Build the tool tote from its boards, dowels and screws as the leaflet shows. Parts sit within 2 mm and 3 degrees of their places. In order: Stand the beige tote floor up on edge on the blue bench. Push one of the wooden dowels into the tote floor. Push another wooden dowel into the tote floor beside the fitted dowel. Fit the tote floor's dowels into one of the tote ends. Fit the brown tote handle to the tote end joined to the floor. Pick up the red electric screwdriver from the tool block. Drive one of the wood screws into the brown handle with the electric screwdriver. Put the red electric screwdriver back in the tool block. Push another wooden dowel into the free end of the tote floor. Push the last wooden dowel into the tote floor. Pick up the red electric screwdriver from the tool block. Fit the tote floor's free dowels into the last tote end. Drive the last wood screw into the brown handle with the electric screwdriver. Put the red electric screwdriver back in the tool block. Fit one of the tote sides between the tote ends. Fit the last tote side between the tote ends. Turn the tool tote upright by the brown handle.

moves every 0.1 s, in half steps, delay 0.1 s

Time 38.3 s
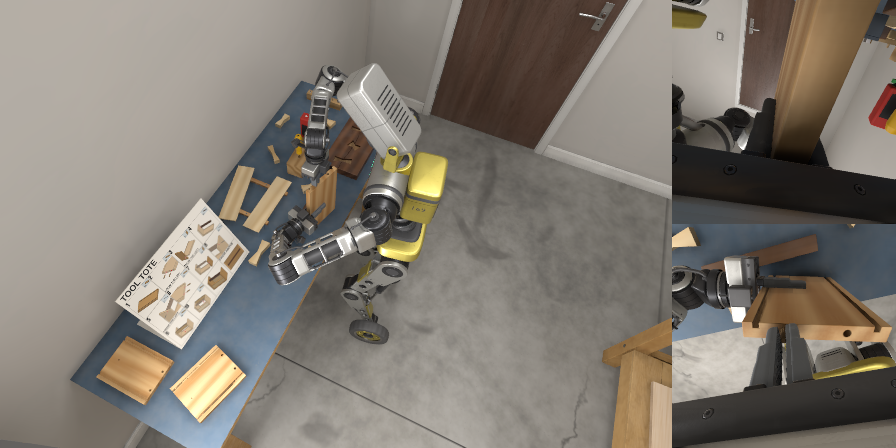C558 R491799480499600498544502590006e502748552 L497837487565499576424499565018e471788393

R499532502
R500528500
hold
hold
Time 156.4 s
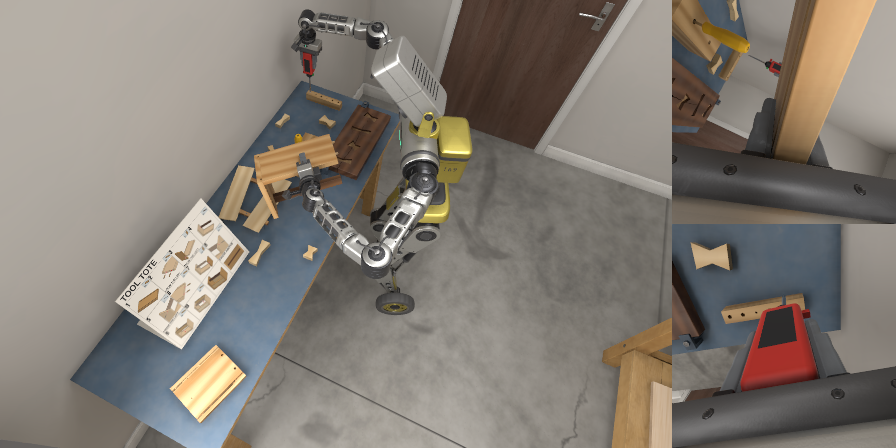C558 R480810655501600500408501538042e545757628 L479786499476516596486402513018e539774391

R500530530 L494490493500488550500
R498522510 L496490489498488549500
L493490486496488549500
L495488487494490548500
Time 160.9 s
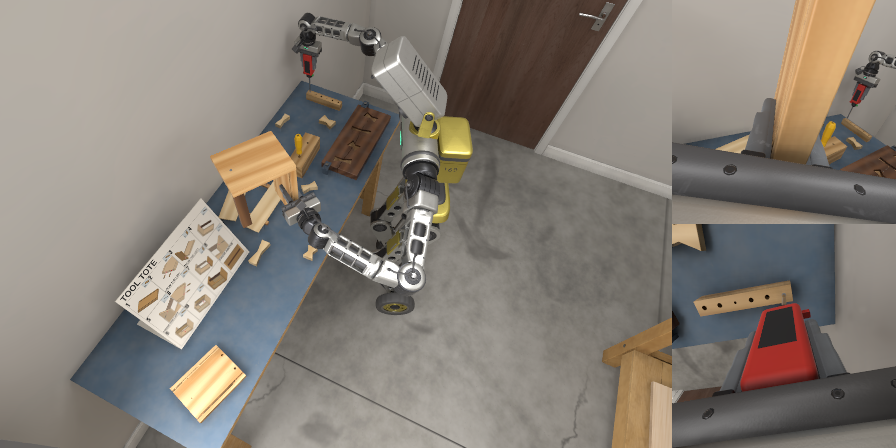C558 R479820661500600501407500538042e543762628 L468771458448500585585500552018e562784383

R504490502
R502490501
hold
hold
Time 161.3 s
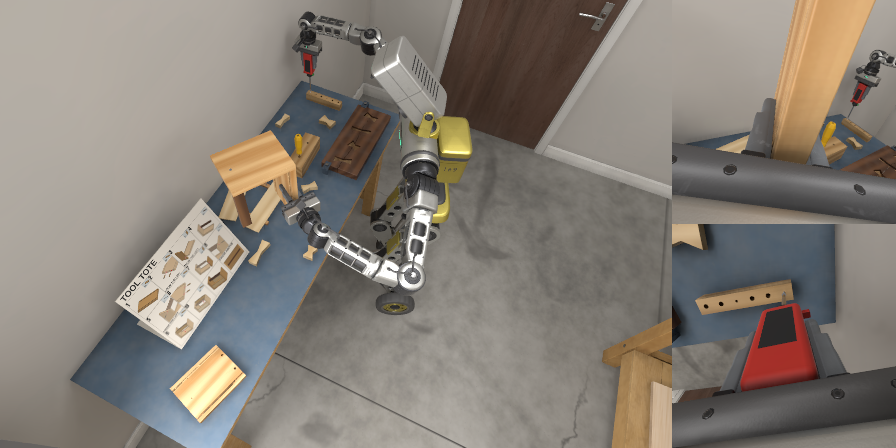C558 R479819661500600500408500538042e543761628 L468771458448501585585500552018e562784383

R500464500
R502432496
R505422485
R510432472
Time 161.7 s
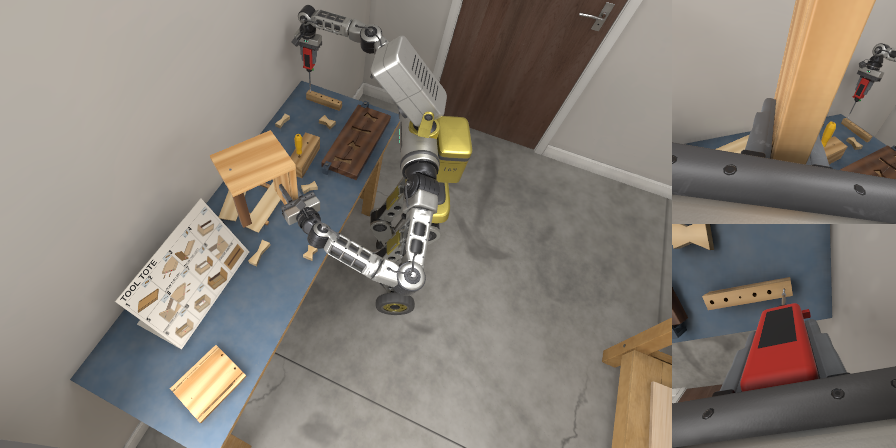C558 R480808660500600500407500538042e544757627 L468771458448501585585500552018e562784383

R519444447
R527452424e560472522
R531456411
R533458405
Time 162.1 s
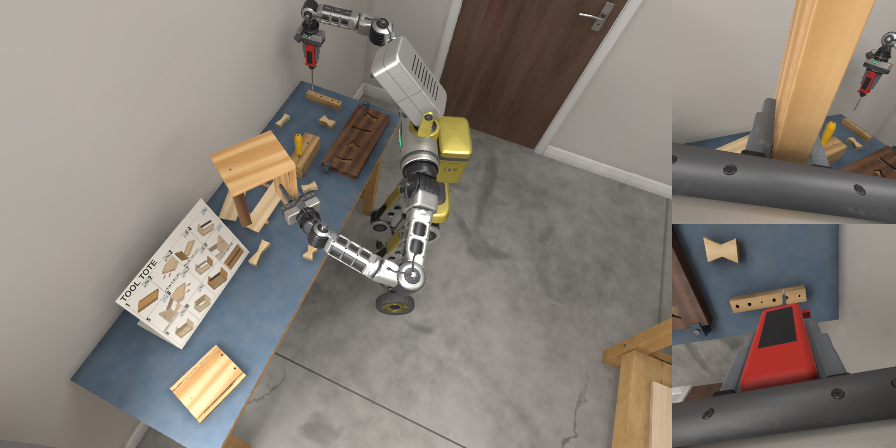C558 R485797645500600501407500538042e555751632 L468771458448501585585500552018e562784383

R533462405
R533464405
R532470403
R533476401
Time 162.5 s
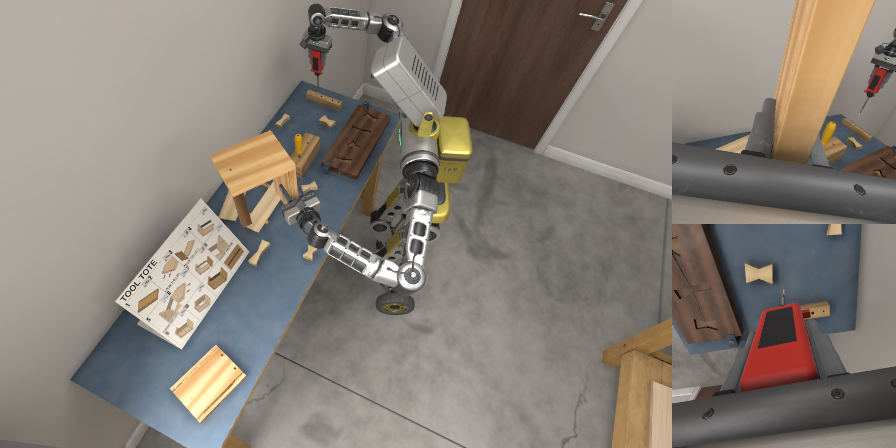C558 R492790624500600501407500538042e561750634 L468771458448501585585500552018e562784383

R534480399e510484498
R532480403
R521486437
R508494477
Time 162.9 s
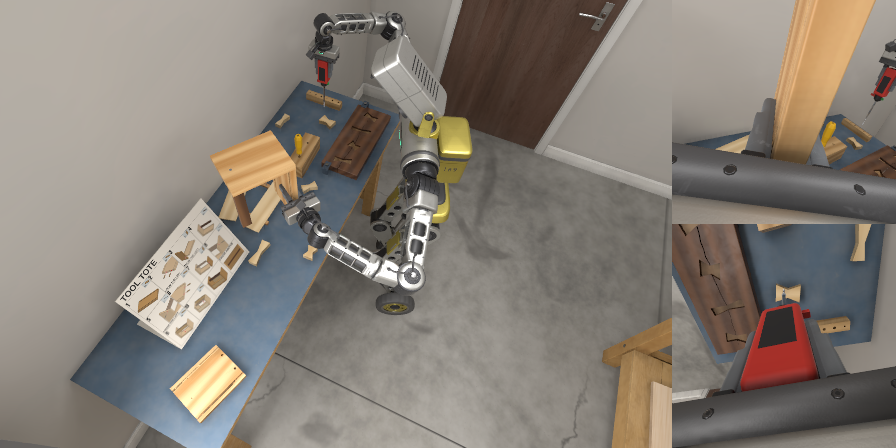C558 R497786606500600501407500538042e562748633 L468771458448501585585500552018e562784383

hold
hold
hold
hold
B500500494
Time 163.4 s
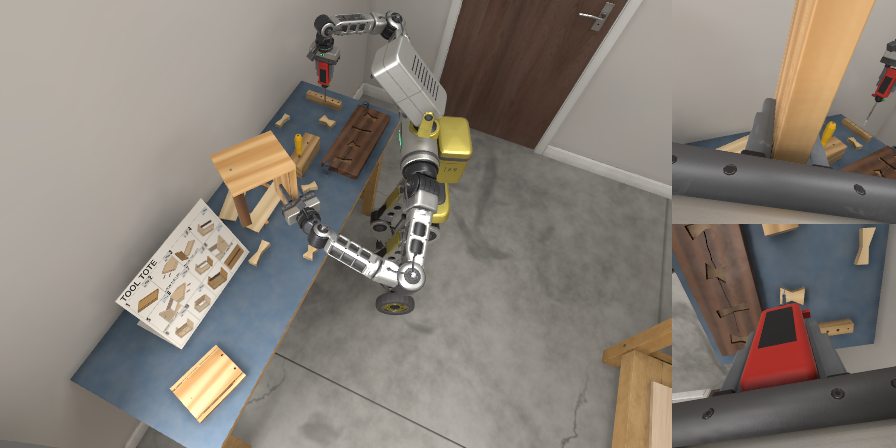C558 R498786605501600500407500538042e562748633 L468771458448501585585500552018e562784383

B500500481
L501496503 B500500466
R503498503 L500496504 B500500453
B500500443
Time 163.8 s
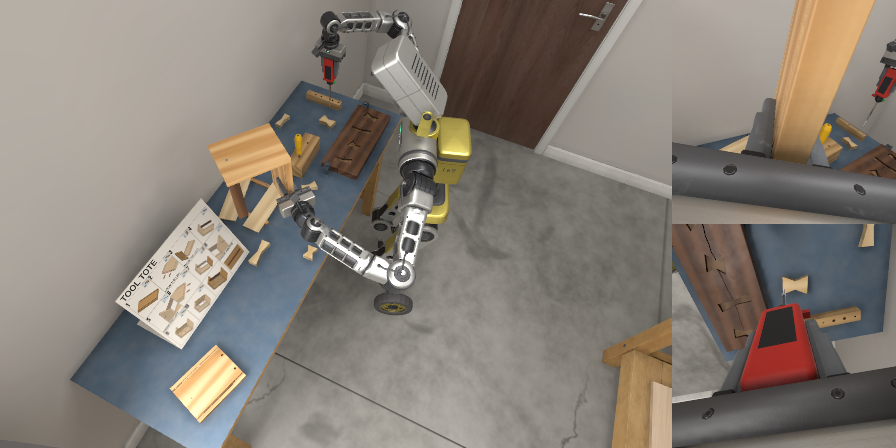C558 R507786614501600500412500547042e574748635 L463771470456501590590500544018e550784386

R504498502 L501496503 B500500435
B500500430
B500500429
B500500431
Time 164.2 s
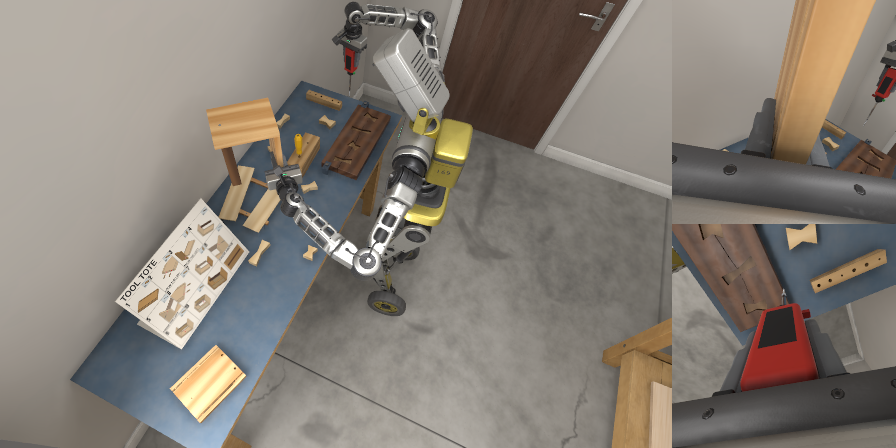C558 R531786629500600500423500564042e601748637 L458771498476501597597500524018e525784398

B500500436
B500500443
B500500454
B500500467
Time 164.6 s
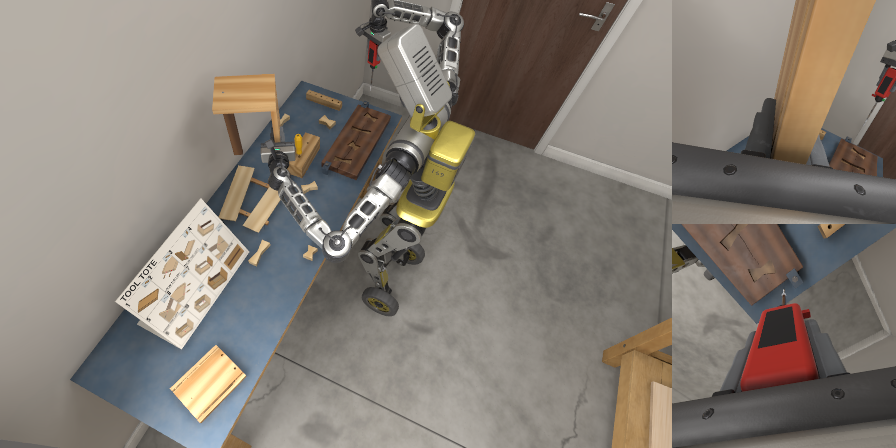C558 R551786638500600500435500576042e619748634 L458771520492501600600500508018e509784409

R499496497 L499496497 B500500481
L500496496 B500500492
L500496496 B500500489
R500498500 B500500476
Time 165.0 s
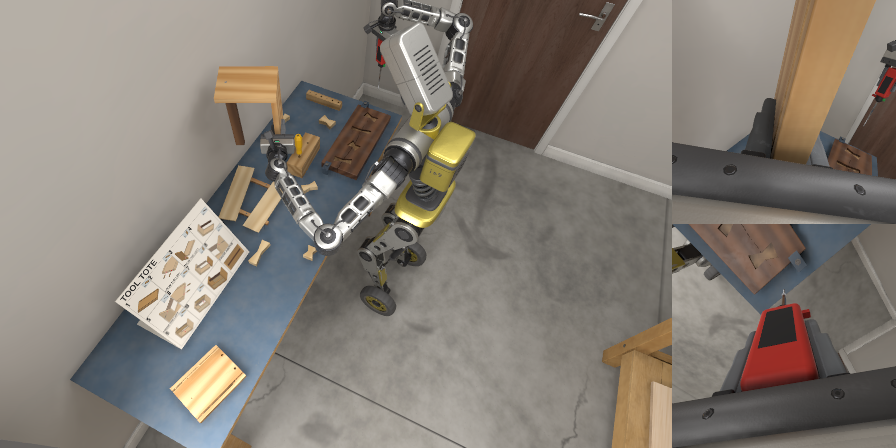C558 R559786640501600500439500579042e628748632 L458771528498500600600500502018e502784416

L503496503 B500500460
R504498502 B500500448
R504498500 B500500439
L502496501 B500500433
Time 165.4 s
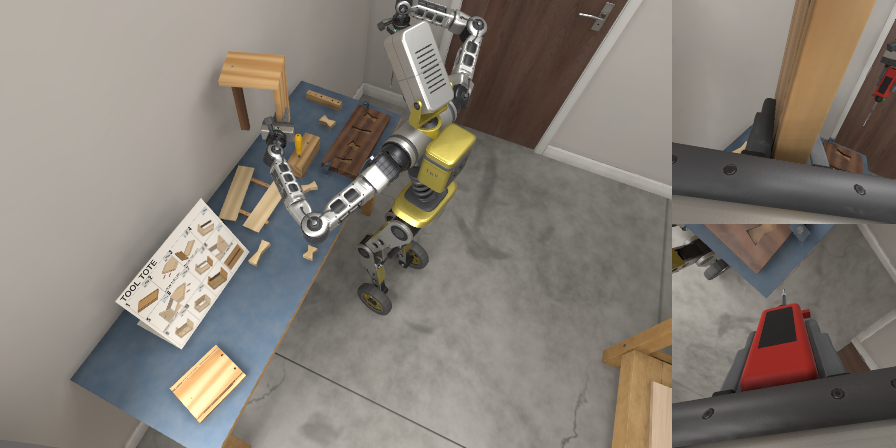C558 R579786643501600500452501588042e646748625 L463771548513501599599500487018e489784430

B500500429
B500500429
B500500433
B500500440
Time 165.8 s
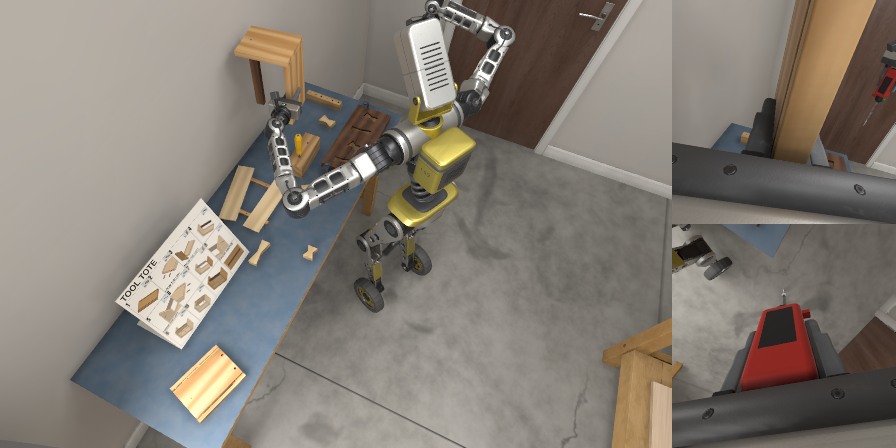C558 R608786643500600500472500596042e670748610 L474771575534501594594500466018e474784455

B500500449
B500500461
L499496497 B500500475
B500500489
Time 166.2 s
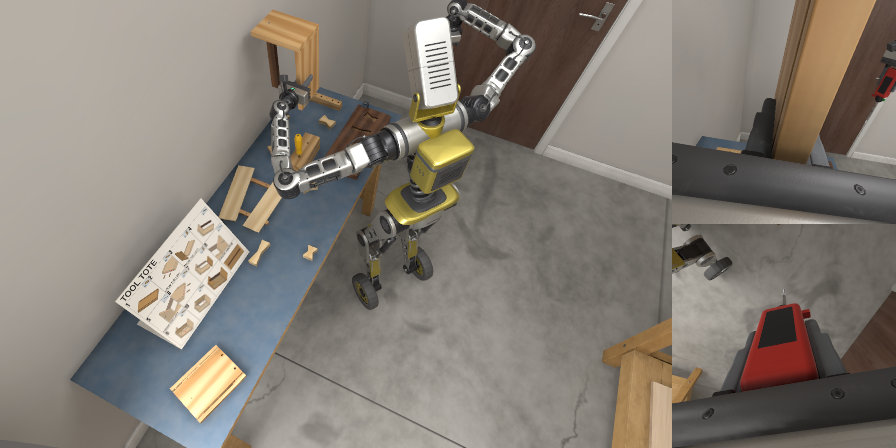C558 R625786640500600500484500599042e682748600 L483771589545501589589500455018e468784470

R496496498 L497496497 B500500492
B500500482
R503498499 L502496501 B500500466
B500500453
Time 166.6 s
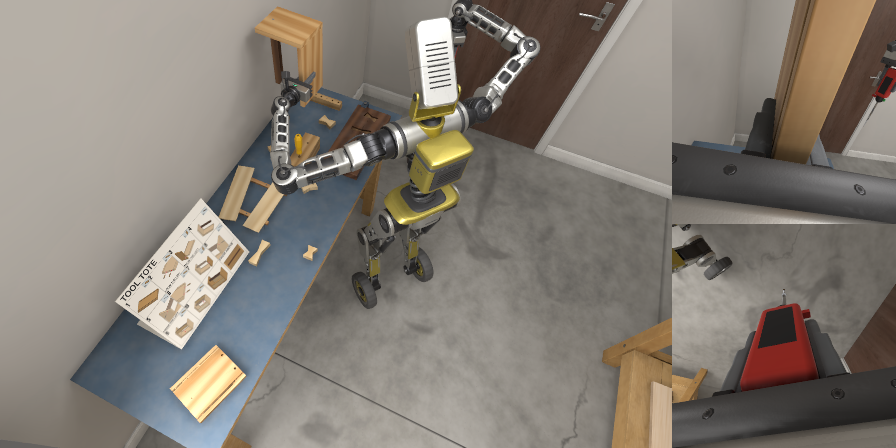C558 R632786638501600500490500599042e687748595 L488771595550500586586500450018e466784477

B500500442
L503496499 B500500435
B500500430
R503498499 L502496501 B500500429
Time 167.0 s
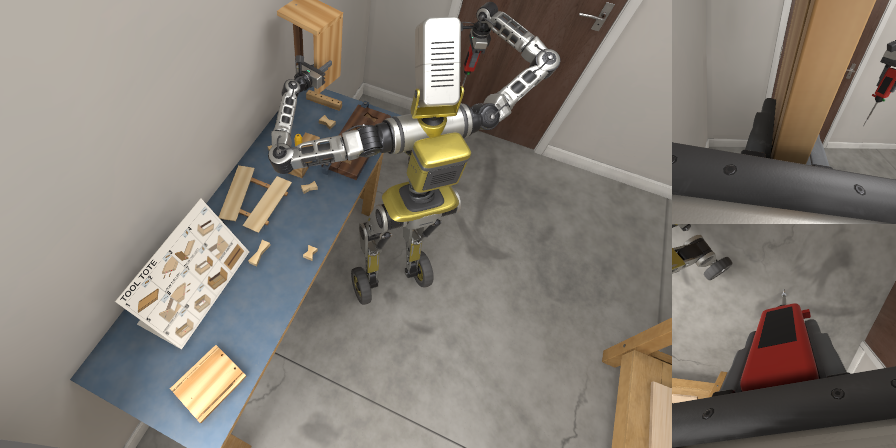C558 R656786628500600500509500600042e702748575 L507771614566501575575500434018e462784502

B500500430
B500500435
B500500443
B500500454
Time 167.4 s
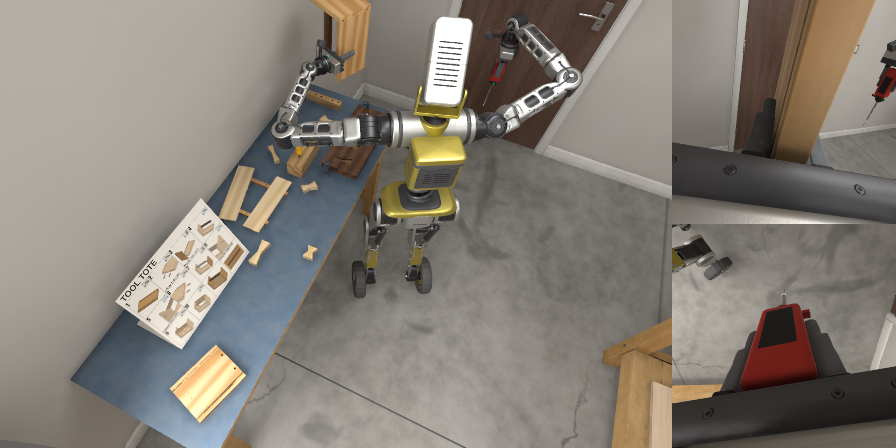C558 R679786613500600500529500596042e713748551 L530771629580501560560500420018e463784529

L499496497 B500500467
R498496499 L497496497 B500500481
B498500494
R496498500 L496496498 B492500500
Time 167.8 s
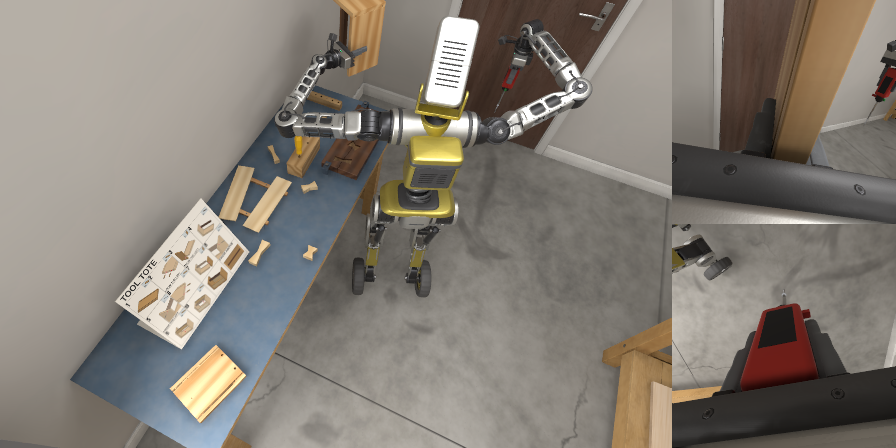C558 R686786607500600499535501594042e715748543 L538771633584501555555500416018e465784537

B481500501
R500496496 B469500500
B459500500
B451500500
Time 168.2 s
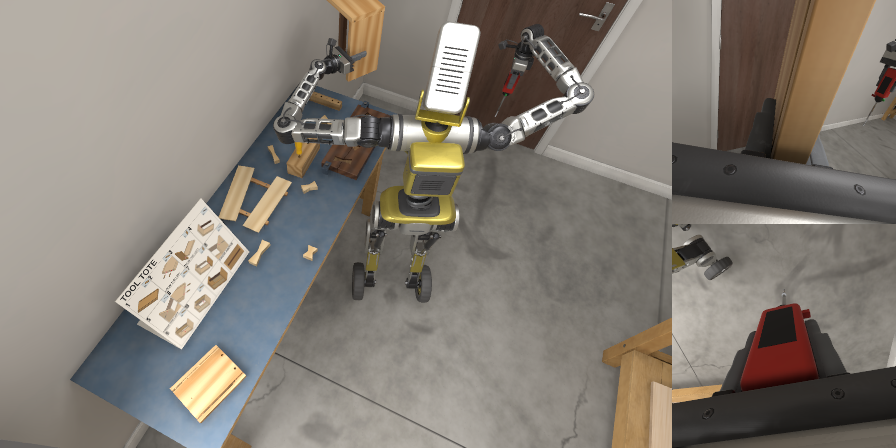C558 R685786595500600499535501594042e715748531 L537771620584501555555500416018e464784524

B444500500
B439500500
B436500500
B435500500
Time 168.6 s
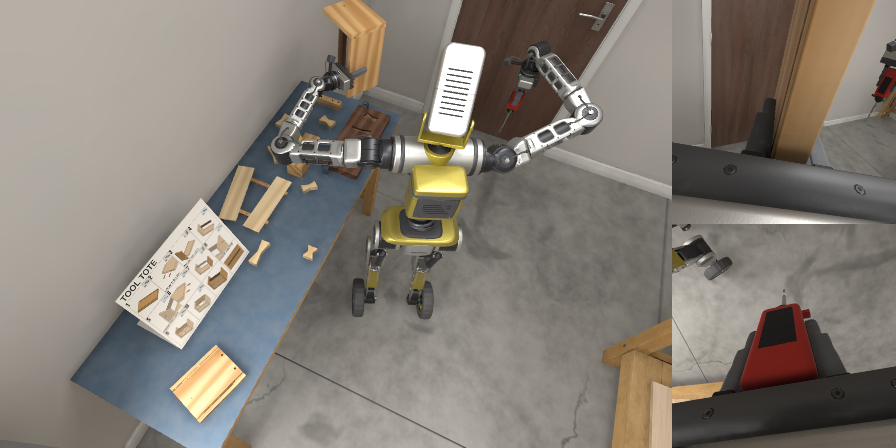C558 R684786568500600499535501594042e714748505 L536771594584501555555500416018e464784497

B437500500
B440500500
B445500500
B451500500
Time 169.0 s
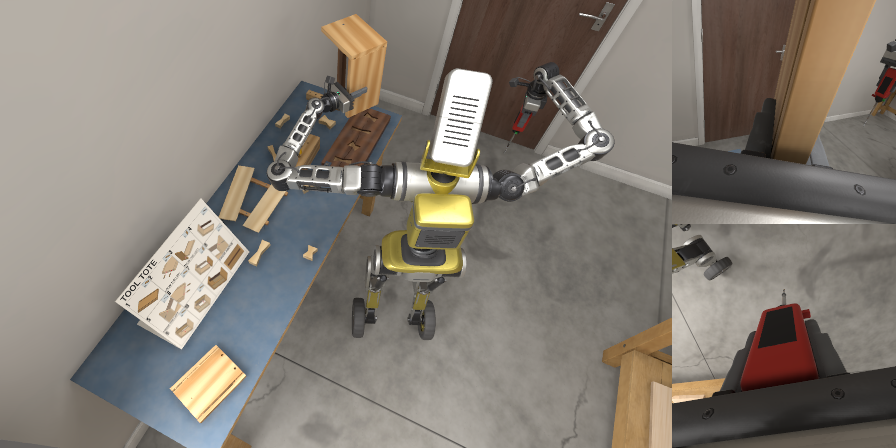C558 R683786541500600500535500594042e713748478 L535771567584500555555500416018e463784470

B460500501
B470500501
B480500500
B491500500
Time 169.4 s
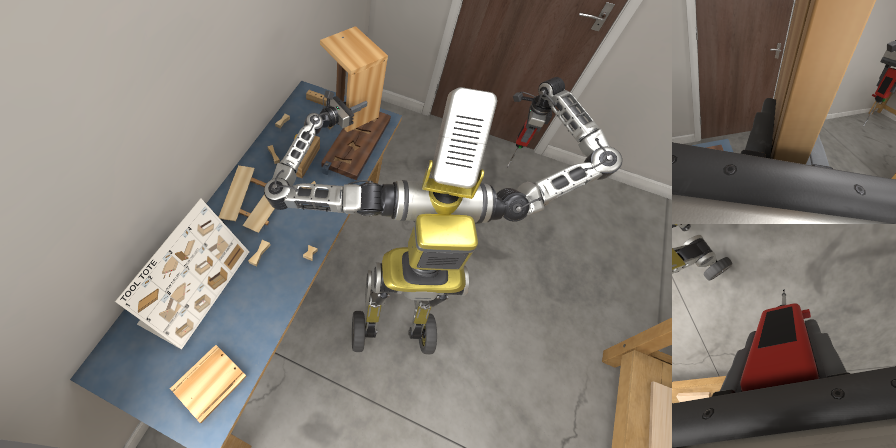C558 R683786527500600500535500594042e713748464 L535771552583500555555500417018e463784456

B498500505
B501500516
B501500529
R498496499 B500500541
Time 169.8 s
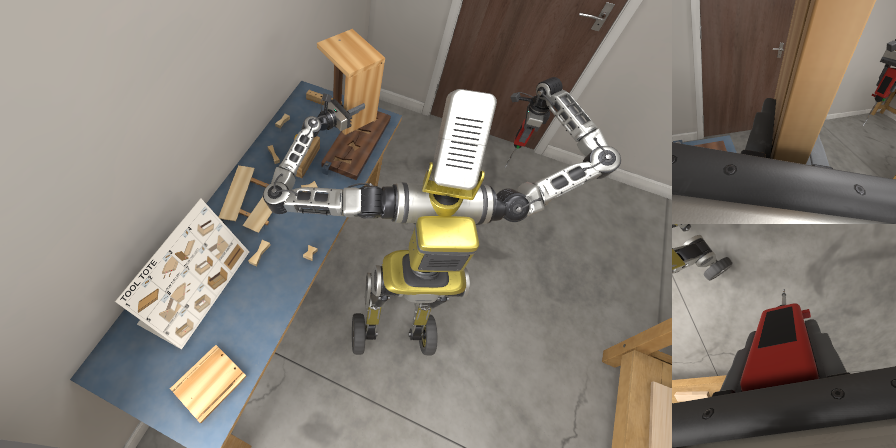C558 R678786531500600499531501595042e711748469 L529771550581501559559500419018e461784450

R498496499 L497496497 B499500552
B499500561
R498498499 B500500568
R498498499 B500500572
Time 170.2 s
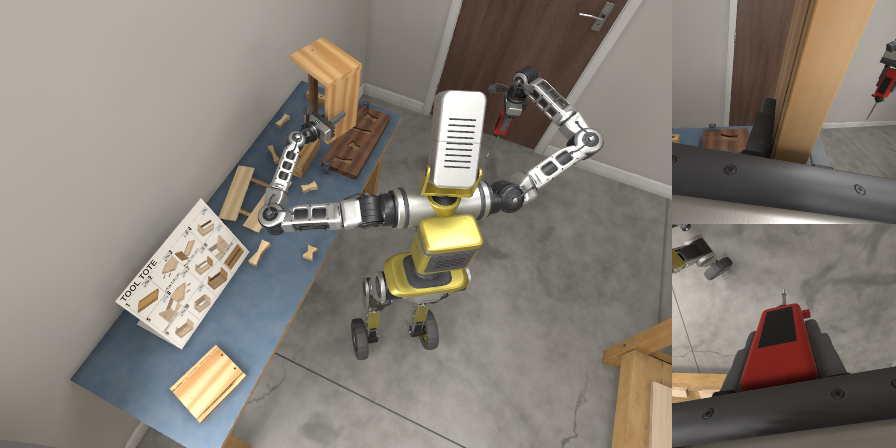C558 R658786545500600499513501599042e702747490 L508771536569500573573500431018e460783426

R500498500502500501500 L500496500 B500500574
R501496498 B500500573
L501496498 B500500570
B500500565
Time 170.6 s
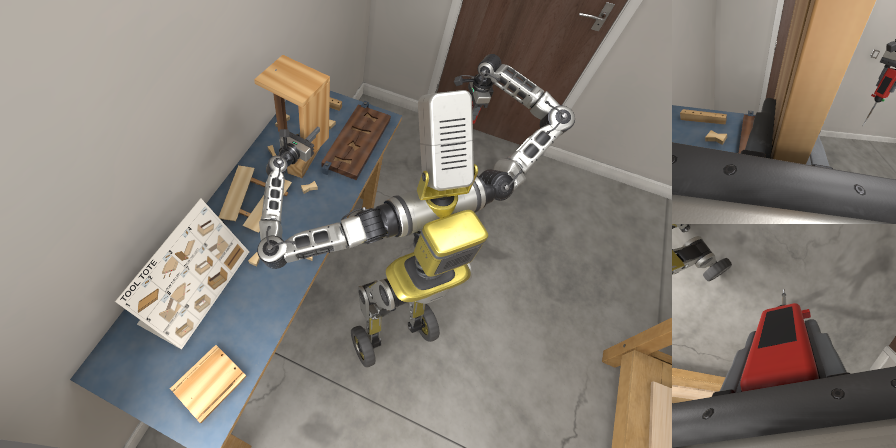C558 R630786558500600500490500600042e685748514 L486771515551500586586500449018e464783397

B500500557
L503496499504500502500 B500500548
R503498499 L504496502 B500500536
L504496502502500501500 B500500524
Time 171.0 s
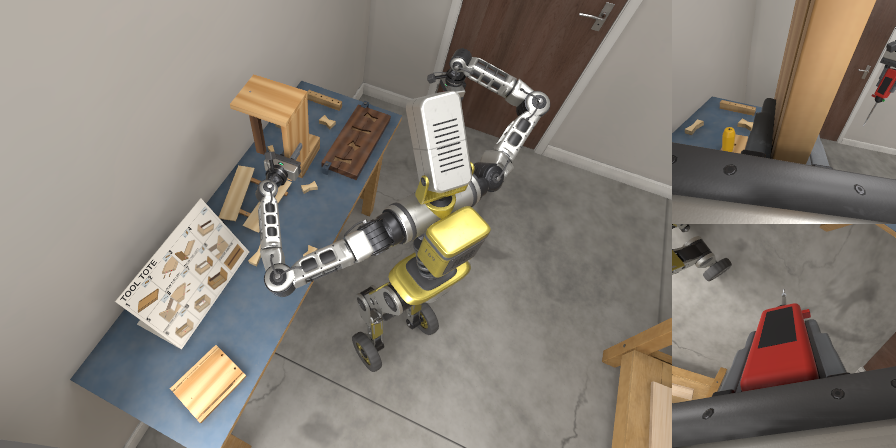C558 R610786562500600500475500597042e671748527 L474771498537500593593500463018e470784378

R504498500 B500500511
R505498498 L504496502 B500500507
B500500515
B500500529
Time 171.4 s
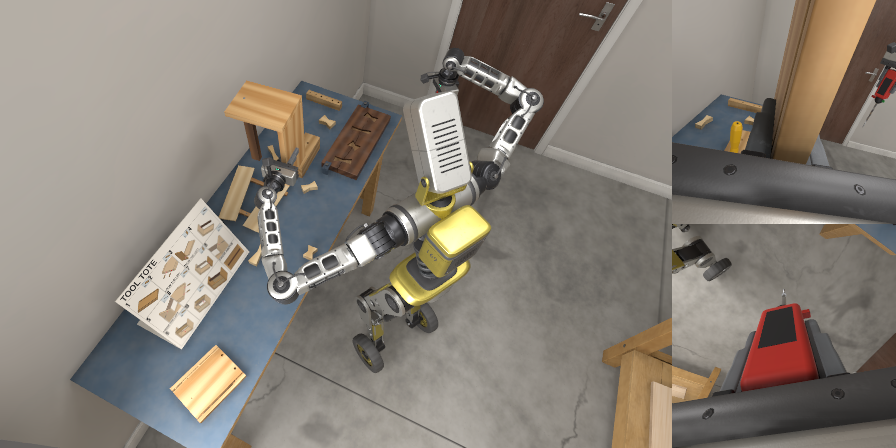C558 R606786563500600500472500596042e668748530 L472771494533500594594500467018e472784373

R496496498 L497496497 B500500542
B500500552
L499496497 B500500561
B500500568
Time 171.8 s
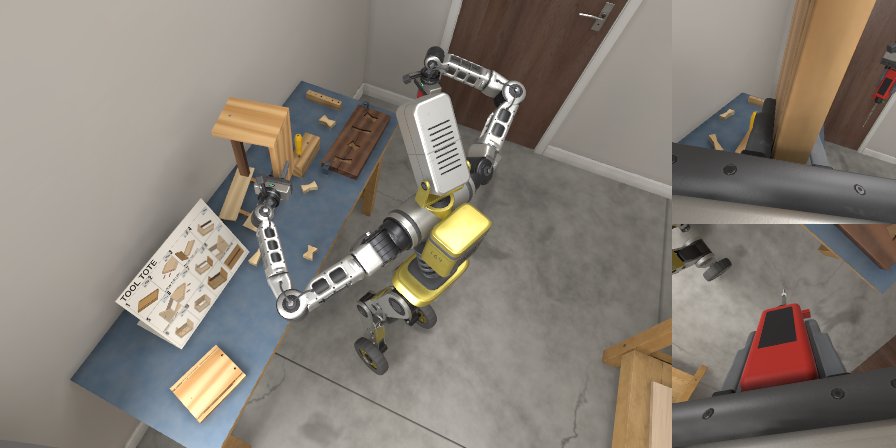C558 R584786563500600500457500590042e651748541 L463771475518500598598500482018e482784356

L501496498 B500500572
B500500574
R500498500 B500500573
B500500570
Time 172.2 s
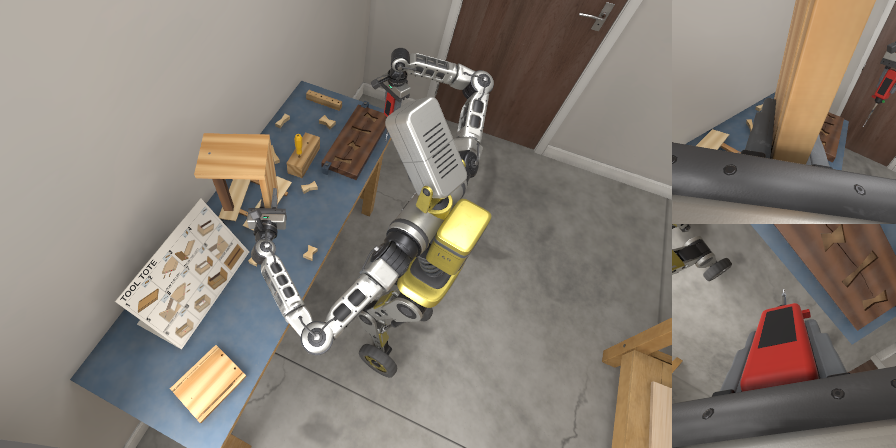C558 R554786559500600500438500578042e624748552 L456771445496500600600500504018e502783333

B500500565
B500500557
B500500547
R504498500 B500500536
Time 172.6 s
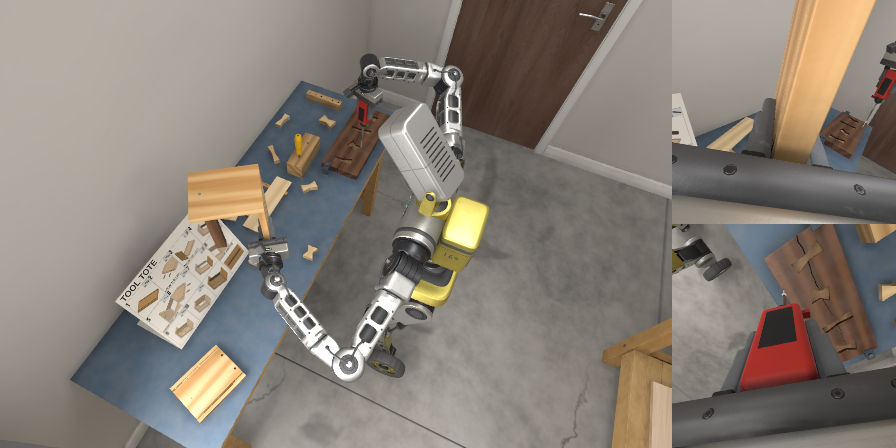C558 R532786550500600500425500566042e602748556 L455771421478500598598500522018e520783319

L501496503 B500500524
B500500511
R504496502 L502496505
L503496503
